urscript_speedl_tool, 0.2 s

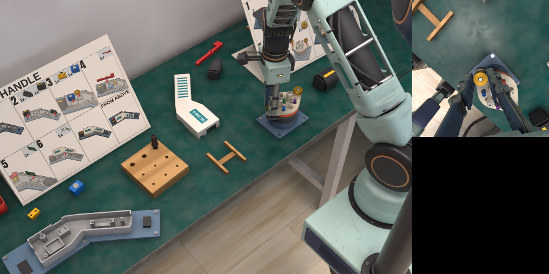R 136 1012 971, 0 100 0, -19 0 98, 26. Base. Camera 1116, -3 76 65, 100 4 0

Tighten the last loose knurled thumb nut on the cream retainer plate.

speedl(in_tool([0.000, 0.000, 0.000, 0.00, -0.01, 1.00]), a=5)
rq_move(180)
set_base([0.000, 0.000, 0.00])
